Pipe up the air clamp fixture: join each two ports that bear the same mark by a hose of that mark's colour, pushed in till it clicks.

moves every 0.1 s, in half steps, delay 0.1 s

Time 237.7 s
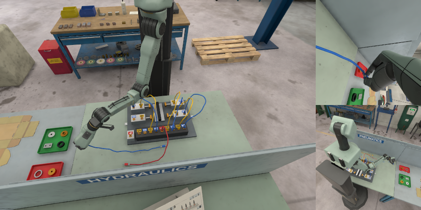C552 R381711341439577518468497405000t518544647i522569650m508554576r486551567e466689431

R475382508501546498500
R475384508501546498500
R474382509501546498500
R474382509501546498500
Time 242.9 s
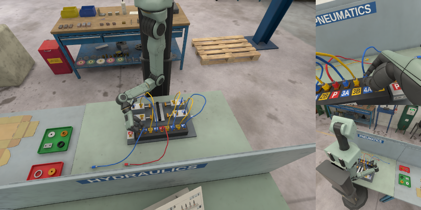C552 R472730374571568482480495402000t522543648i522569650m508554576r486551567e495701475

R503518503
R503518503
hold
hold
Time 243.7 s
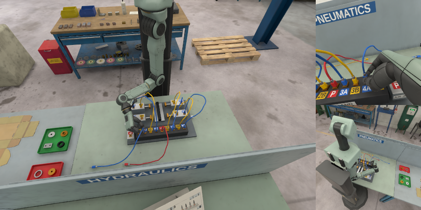C552 R472731374571568480479494402000t522543648i522569650m508554576r486551567e495701476

R506516505
R509522508
R509524511t503535483
R511528512
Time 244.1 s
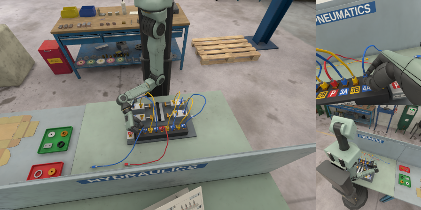C552 R472732374571568480479493403000t522544647i522570650m508554576r486551567e496701476

R515528507
R516526503
R514526502
R509528502
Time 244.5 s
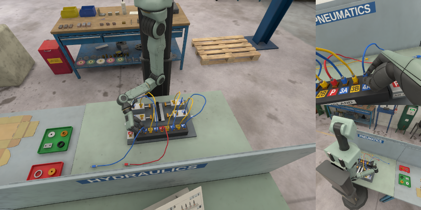C552 R472733374570568479479492403000t523545647i522571650m508554576r486551567e496701476

R506522505
R507522511
R508522509
R510522506
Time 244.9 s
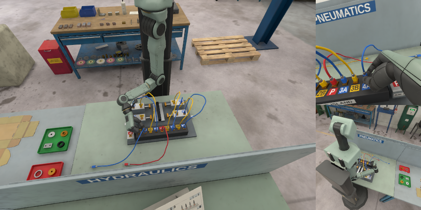C552 R472734374570568480479493403000t524546646i522572650m508554576r486551567e496701476

hold
hold
hold
hold
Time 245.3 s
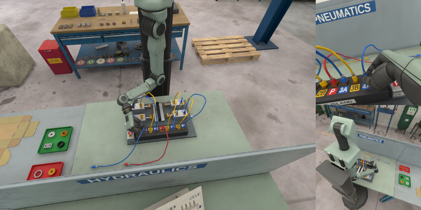C552 R472734374570568479479493403000t524546646i522572650m508554576r486551567e496701476

R510520506
R505510504
R500500500
R500498500
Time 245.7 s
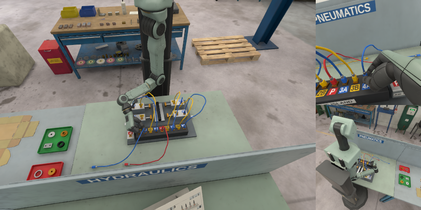C552 R472733374570568480479493402000t524546647i522572650m508554576r486551567e496701476

R500498503
R500498503
hold
R499498502
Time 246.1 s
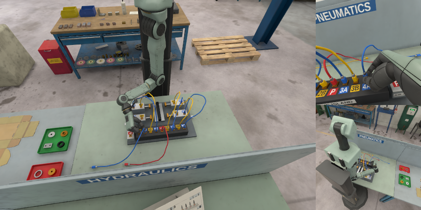C552 R472733374570568481479494402000t523546647i521572650m508554575r486551567e496701476

hold
Rt501525489i505470487
R499500502t500509497i501489497
Rt500499500i499500500
R497498503i499500500
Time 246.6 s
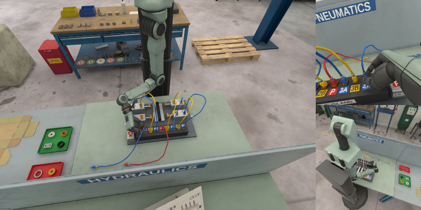C552 R472733374570568481479494402000t523545647i522573651m508554575r486551567e496701476

R495494503t500499500i500500499
R486486504t500499500i500499499
R478480505t500497500i499501499
R474472507500498503500t499492500i499505499m500498503r500499504
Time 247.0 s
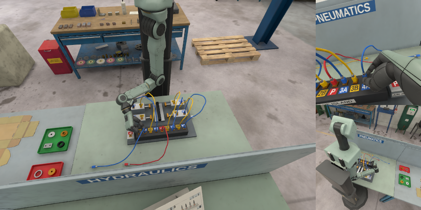C552 R470731375570568481479495402002t523544647i521574650m508554575r486551567e495701475

R475462505502498507500t498488501i499509500m500499505r500498506
R477442496504496517500t498486501i499511500m500499509r500499507
R480424486505494525500t498486501i499511500m500500508r500499507
R497420466507492535500t498489501i499509500r500499506
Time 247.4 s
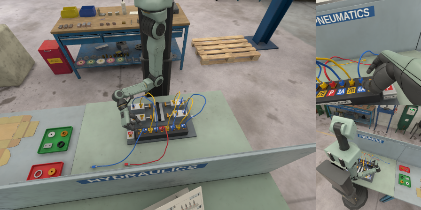C552 R464720375564575484482494402020t521530648i520585650m508553583r486550574e490701471

R515428445508490543500t499493501m500500503r500499505
R528452429505490544500i500502500m500500503
R531476422504490542500m500500503
R534490416504490542500
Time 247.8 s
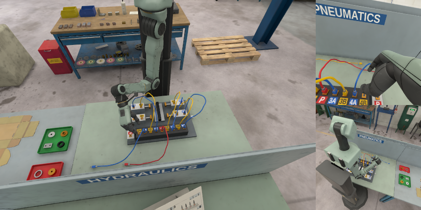C552 R467708363538592492490495401032t519521649i519592650m508552588r487549580e484700459

R535496414501492543500
R537498411500492544500
R543500405498490546500
R546502401498488546500
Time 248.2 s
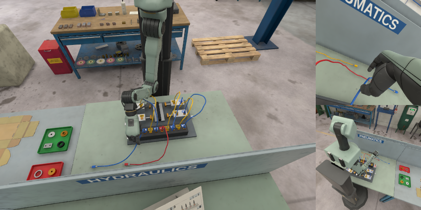C552 R473707343506600496499496400032t519521649i519592650m508552589r487549580e485697444

R549504400499488548500
R550512406496488549500
R545526418493488549500
R538552435493488549500
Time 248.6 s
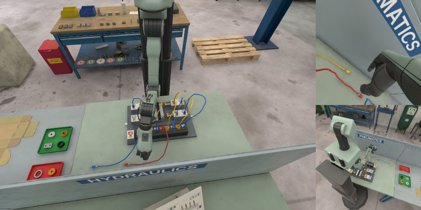C552 R482709322470595494509496400032t519521649i519592650m508553589r487549580e493692431

R532584456493488546500
R524600471492490540500
R518598478493492533500
R513584485495492522500
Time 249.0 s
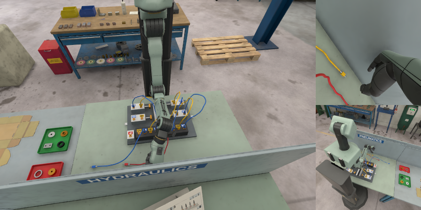C552 R488725312441580487517496402032t519521649i519592650m508553589r487549580e499692432

R505564494498496512500
R500542500499498504500
R499522502
hold
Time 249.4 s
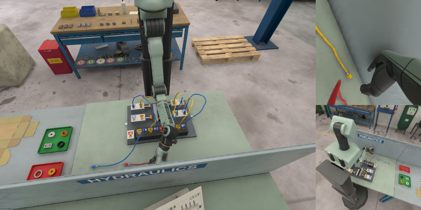C552 R489736310435574484520496402032t519521649i519592650m508553589r487549580e500693432

hold
R497502500500500500500
hold
hold
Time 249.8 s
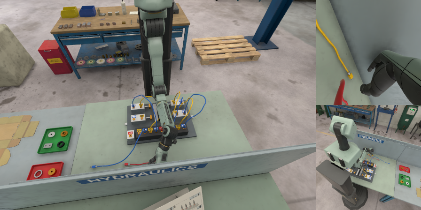C552 R489736310435574484520496402032t519521649i519592650m508553589r487549580e500693433

R500528500t500504500i500497500
R500554500t500507500i500494500
R497560500t500510500i501491500
R498552499t500511500i501489500
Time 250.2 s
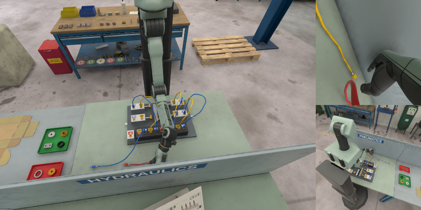C552 R489744310435574484520496402025t520526649i520588650m508553589r487549580e500692432

R499544502t500511500i501489500
R500534500500498497500t500511500i501489500
R500520500t500507500
R500510500t501511497i502489497m500500499r500500499
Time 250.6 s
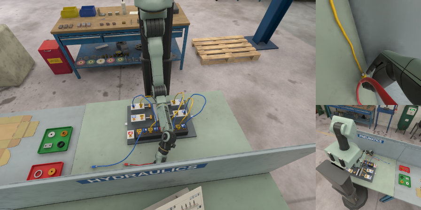C552 R488753310436575484521496402005t520539649i521574650m508553589r487549580e500692431

R500506500t500501500i500499500m500500501r500499500
Rt500506498i500494498m499500500
Rt503524491i504477491m500500498r500500498
Rt506540480i508462480m500500496r500500496
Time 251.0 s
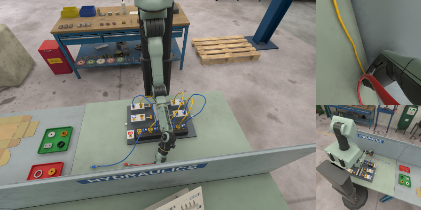C552 R488754310436575483521496402000t519542648i521571649m508553589r487548580e500692431

Rt507544476i509458475
Rt507543477m500500496r500500496
Rt507542478i509458476m500500496r500500497
Rt507540479i508460478m500500496r500500497
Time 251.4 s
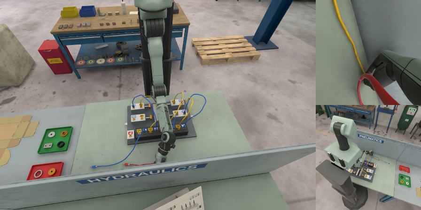C552 R488754310436575483521496402000t518545647i522570649m508553584r487548574e500692431

Rt507537481i508462480m500500496r500501497
Rt507535483i507464482m500500496r500501497
R500496500t507534484i507466483r500501497
R500478500i507465482m500500497r500501497
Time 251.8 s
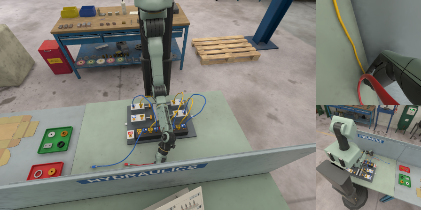C552 R488754310436575483521496402000t518545647i521571649m508553580r486549571e500692431

R498452499500502500500m500501497
R493424499500504500500r500502498
R486404498500506500500
R476392498502508501500
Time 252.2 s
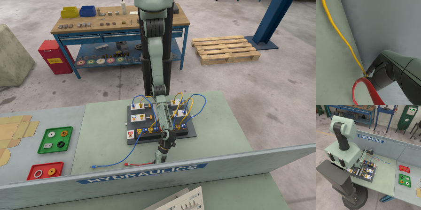C552 R487741310436575484519496402000t518545647i522571649m508554576r486551568e499692432

R469386497503510500500
R461384496501512498500
R453388494501512498500
R437396494503512500500
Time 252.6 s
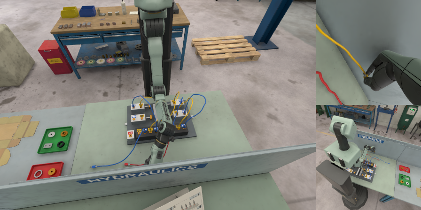C552 R480716309436576489512496401000t518545647i522571649m508554576r486551567e498690427

R426402495502512501500
R421406494502510501500
R421408494501510498500
R421408494501512498500t508534484
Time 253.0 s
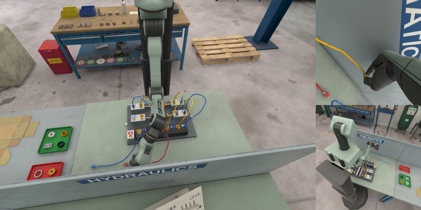C552 R464695309435576495504497400000t518545647i522571649m508554576r486551567e493685418

R423408496500512500500
R424406494500510500500
R423406496503510500500
R423408496503510500500
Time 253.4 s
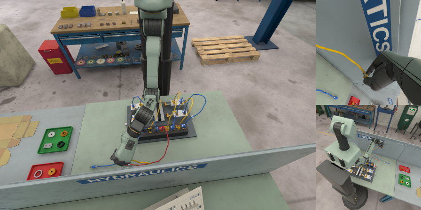C552 R446674308436577501496498400000t519545647i522571649m508554576r486551567e485676406

R423408496500510500500
R423408496500512500500
R423408496500512500500
R423408496500510500500
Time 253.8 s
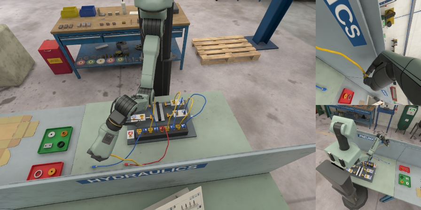C552 R429654307437577507488499401000t519545647i522571649m508554576r486551567e476663394

R423408496500510500500
R423406496500510500500
R423406496498510499500
R423408496498510499500
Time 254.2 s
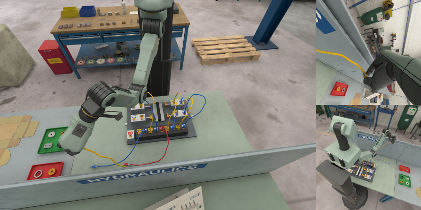C552 R412633306438577512480499402000t519545647i522571649m508554576r486551567e465646386

R423408498500510500500
R422412506500512500500
R422420518498514499500
R428448552497522500500
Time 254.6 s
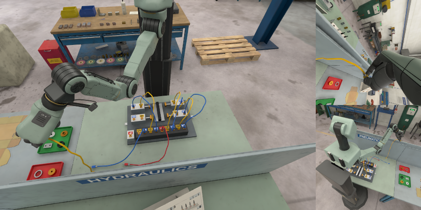C552 R394614307440578518471500404000t519545647i522571649m508554576r486551567e454626381

R437480585499530502500
R444502602500532503500
R450508604499534504500
R451512605498534506500t509534484
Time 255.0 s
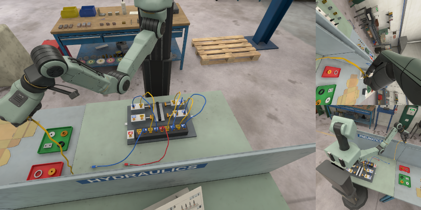C552 R380609326445578530450498413000t519545647i522571649m508554576r486551567e447630386

R450510607496532507500
R450510607498532509500
R450512610499532510500
R450512610499532510500
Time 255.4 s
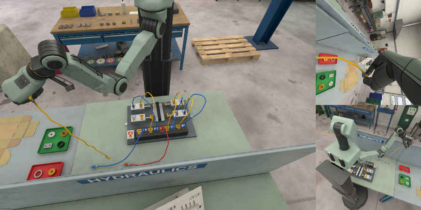C552 R369611350449576541431492428000t521544648i522570649m508554576r486551567e441639393

R450510607498532509500
R450510607499532507500
R450514607501532506500
R457522605498530506500
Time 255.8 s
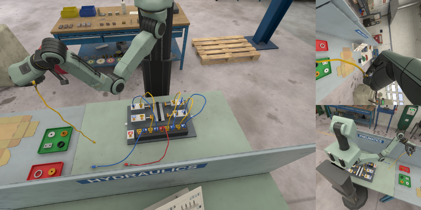C552 R358614375456574551417487446000t521544648i522570649m508554576r486551567e434645402

R470538595492524504500
R505566559484504500500
R542592522476486498500
R558602502471478494500
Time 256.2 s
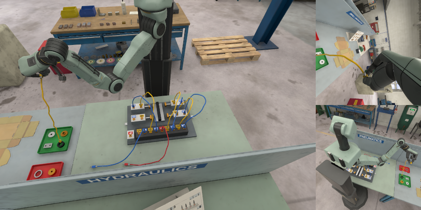C552 R354623391460577550411482457000t521544648i522570649m508554576r486551567e433655410

R562602494471476488500
R558602493473478483500t505534484
R554604495474478478500
R553604492475478474500
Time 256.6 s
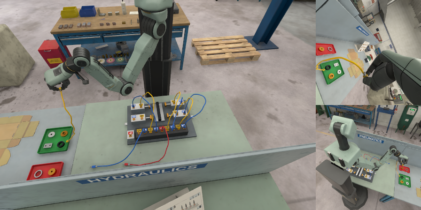C552 R368649389461589522419478446000t521544648i522570649m508554576r486551567e445678428

R555604491477478468500
R555604491483478465500
R552604491485478462500
R550604490486478460500
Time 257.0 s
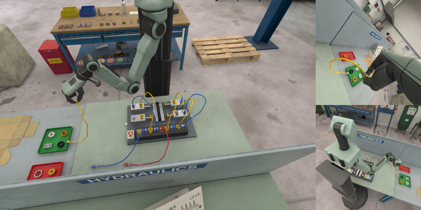C552 R381672387481598503425488435000t521544648i522570649m508554576r486551567e453688442

R550606490487478463500
R553606490486478467500
R559600492483478470500
R574584505482478472500
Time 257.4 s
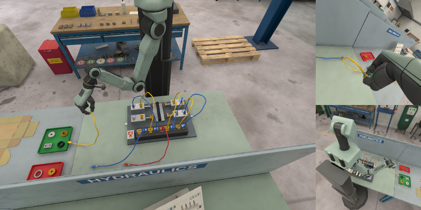C552 R394695384508599492435499424000t521544648i522570649m508554576r486551567e462695453

R590566520482478472500
R598544532482478472500
R606528539482478472500
R607522540485478472500
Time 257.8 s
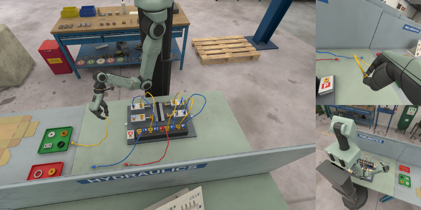C552 R415708389530594482449500414000t521544648i522571649m508554576r486551567e477699464

R607522540486480473500
R607522540487480471500
R607524540487480471500
R607526540487480471500
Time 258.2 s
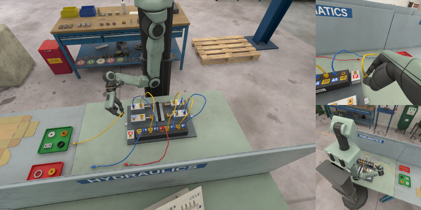C552 R440712397551583479462500407000t521544648i522571649m508554576r486551567e493701473

R603530539489480473500
R587546531493480474500
R565562523496482476500
R532558511500488484500
